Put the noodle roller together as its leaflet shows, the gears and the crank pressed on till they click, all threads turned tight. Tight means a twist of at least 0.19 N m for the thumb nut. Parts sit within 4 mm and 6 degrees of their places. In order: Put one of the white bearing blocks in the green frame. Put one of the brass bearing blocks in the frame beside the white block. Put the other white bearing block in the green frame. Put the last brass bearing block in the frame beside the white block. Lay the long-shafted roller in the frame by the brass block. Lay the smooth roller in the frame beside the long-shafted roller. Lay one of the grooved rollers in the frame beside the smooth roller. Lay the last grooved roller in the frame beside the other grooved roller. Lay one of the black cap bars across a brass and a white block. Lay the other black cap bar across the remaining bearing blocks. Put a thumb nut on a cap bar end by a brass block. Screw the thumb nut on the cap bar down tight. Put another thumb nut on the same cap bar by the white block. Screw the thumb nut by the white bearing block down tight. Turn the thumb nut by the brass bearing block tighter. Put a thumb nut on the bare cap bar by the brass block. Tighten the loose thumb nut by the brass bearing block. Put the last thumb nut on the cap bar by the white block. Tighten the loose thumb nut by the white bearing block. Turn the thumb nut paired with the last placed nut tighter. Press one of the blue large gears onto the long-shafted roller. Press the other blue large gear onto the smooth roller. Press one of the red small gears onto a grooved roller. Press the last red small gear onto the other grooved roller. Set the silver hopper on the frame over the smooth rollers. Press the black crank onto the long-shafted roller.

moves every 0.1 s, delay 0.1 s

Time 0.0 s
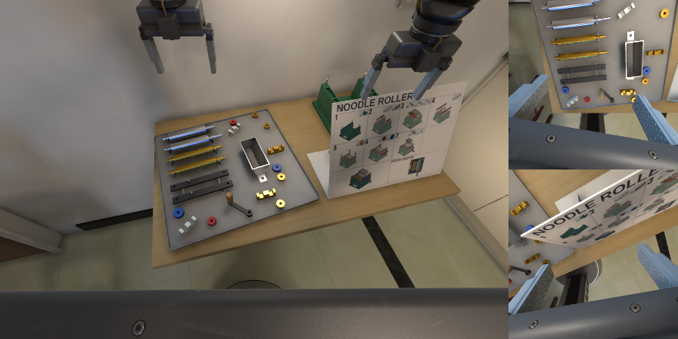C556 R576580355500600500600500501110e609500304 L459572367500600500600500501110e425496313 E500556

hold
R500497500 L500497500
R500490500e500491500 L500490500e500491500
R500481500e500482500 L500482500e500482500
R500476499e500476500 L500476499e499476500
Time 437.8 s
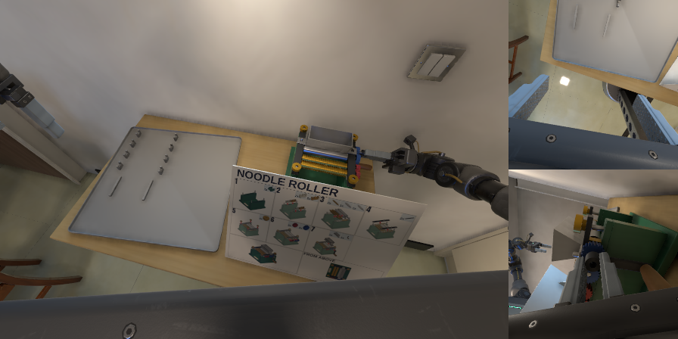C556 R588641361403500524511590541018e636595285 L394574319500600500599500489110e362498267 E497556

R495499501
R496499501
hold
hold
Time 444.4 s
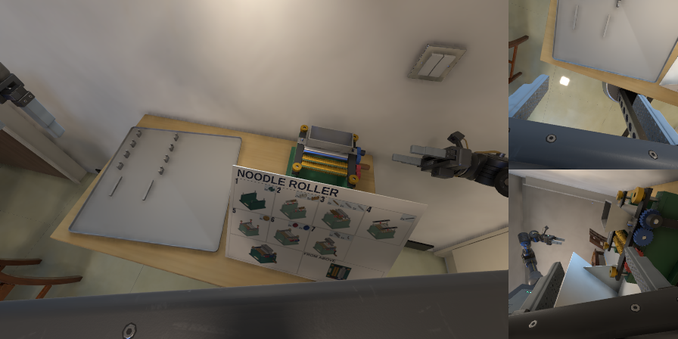C556 R600618344403500525511591541080e652577263 L394574320500600500599500489110e362498267 E497556

done
